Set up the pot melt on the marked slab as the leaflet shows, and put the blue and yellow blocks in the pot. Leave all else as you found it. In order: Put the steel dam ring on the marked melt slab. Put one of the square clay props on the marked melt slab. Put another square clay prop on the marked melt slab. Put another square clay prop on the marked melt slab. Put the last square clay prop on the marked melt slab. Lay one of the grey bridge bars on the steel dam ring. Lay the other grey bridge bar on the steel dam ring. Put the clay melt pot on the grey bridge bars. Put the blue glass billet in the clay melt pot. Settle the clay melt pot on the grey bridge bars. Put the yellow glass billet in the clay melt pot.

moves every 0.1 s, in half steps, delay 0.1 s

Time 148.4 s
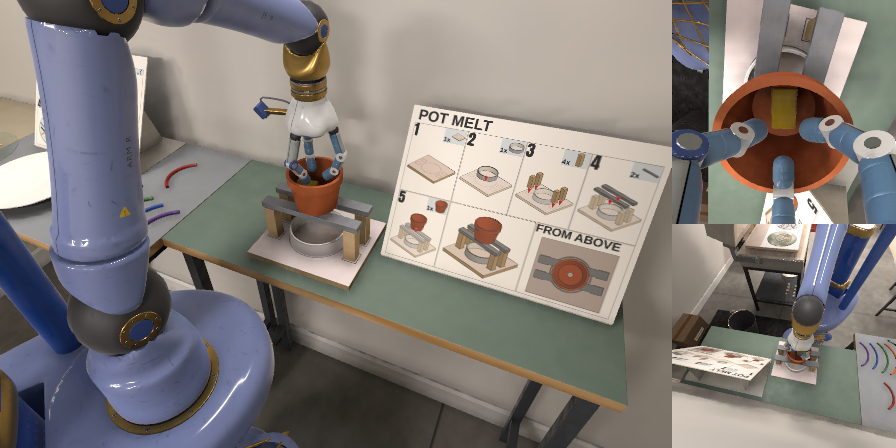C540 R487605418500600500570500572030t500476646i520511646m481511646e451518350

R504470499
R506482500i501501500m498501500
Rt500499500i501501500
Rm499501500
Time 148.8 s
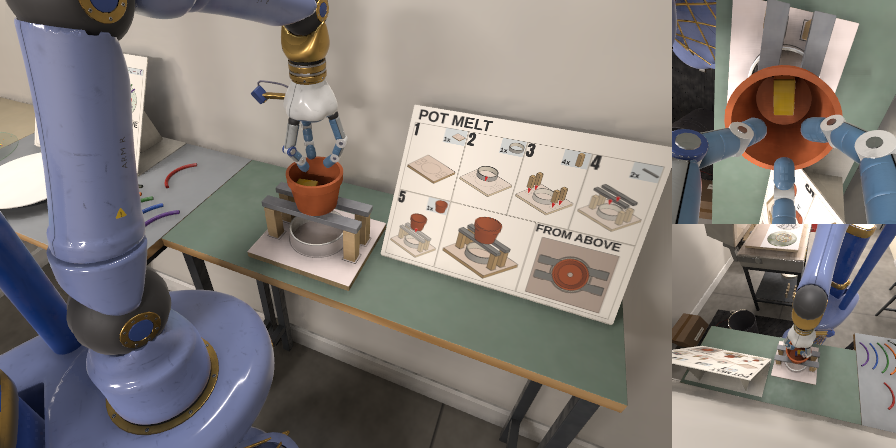C540 R487599418500600500570500572033t500476646i521512646m479512646e450518349

hold
R504500499t500496500i503502500m497502500
R504486499t500491500i508505500m492504500
R503468497t500486500i512507500m487507500
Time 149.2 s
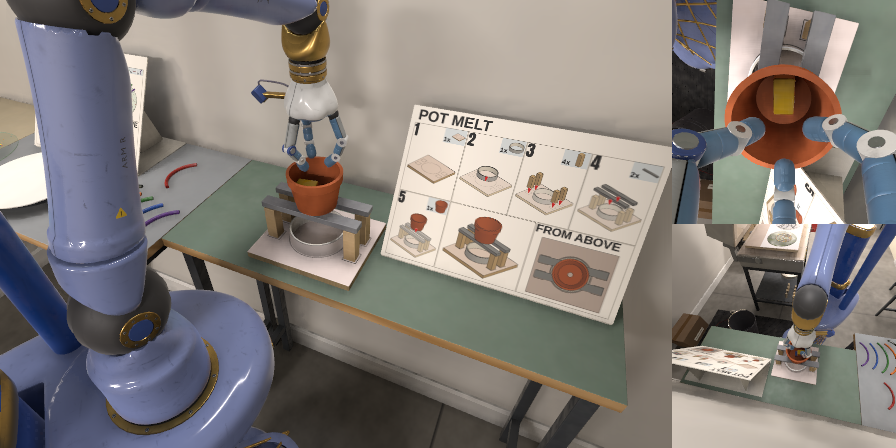C540 R487598418500600500570500572037t500473646i523513646m477513646e450518349

R499458490t500483500i515509500m485509500
R494456480t500482500i516509500m484509500
R489464466t500482500i516509500m484509500
R484476453t500482500i517510500m483509500
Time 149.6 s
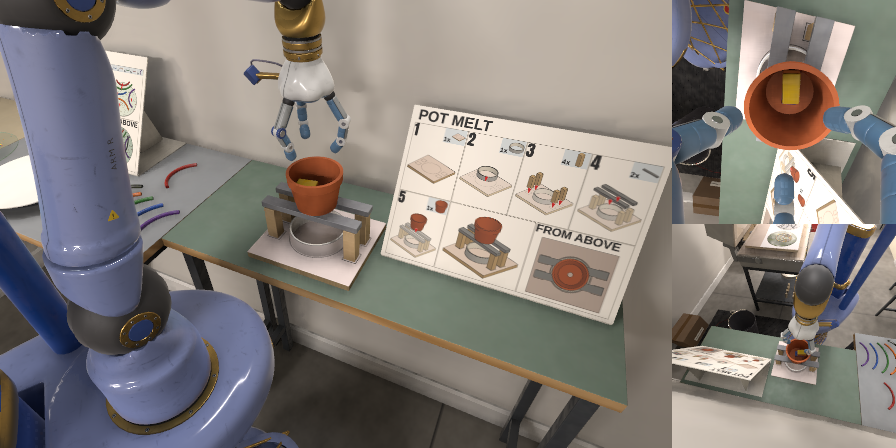C540 R485589415500600500569500572077t500453646i540523647m461523646e447517346

R480488449t500482500i517510500m483510500
R477494446t500484500i517510500m483510500
R479498445t500481500i516509500m484510500
R479500445499502501500t500487501i513508500m486508500
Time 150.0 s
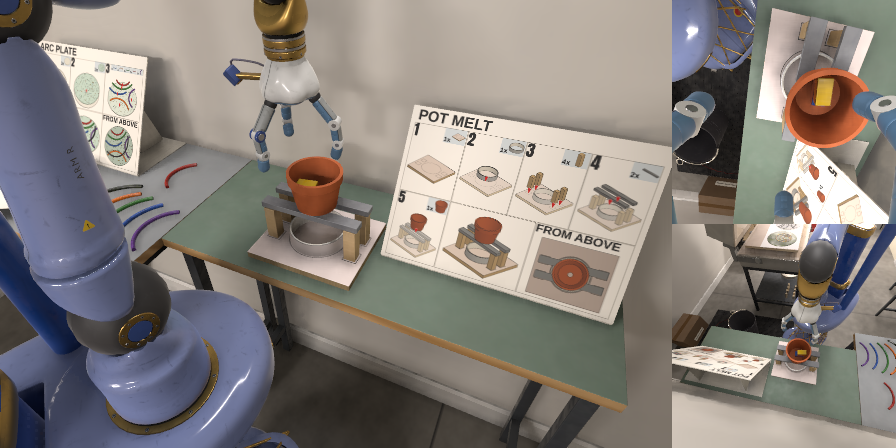C540 R480585404501600500569499572123t500431647i560535647m440535647e439515336

R480500446
R480502449t500495500
R483502455t500498500i501500500
R489502466t500499499
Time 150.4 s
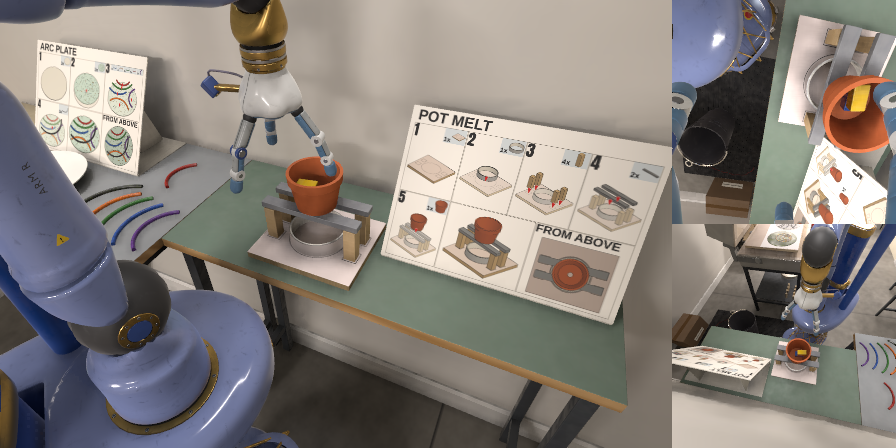C540 R474585392500600501570499571142t500418647i571541647m428541647e430515327

R497502483
R503502494
hold
hold
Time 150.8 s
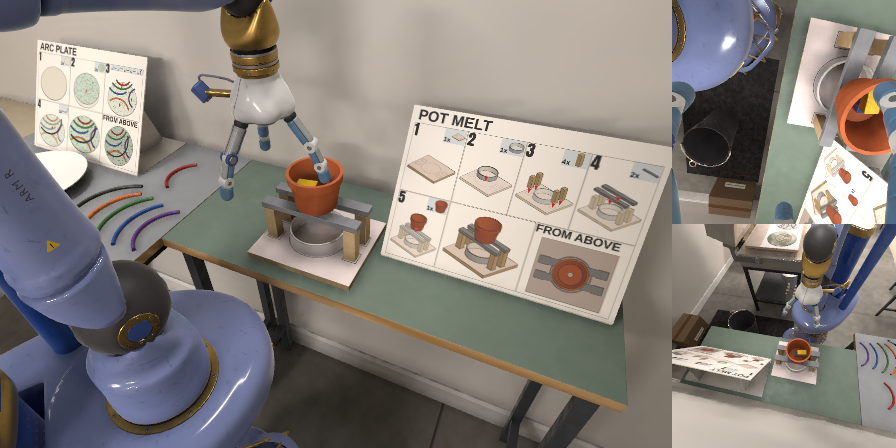C540 R473585389500600500570500571142t500418646i571541647m428541647e426516324

hold
hold
hold
hold
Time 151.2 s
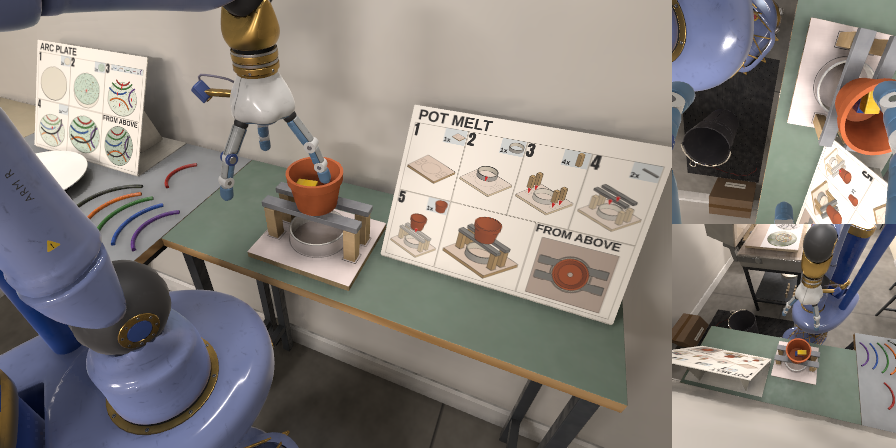C540 R473585389500600500570500571142t500418646i571541647m428541647e427516324

hold
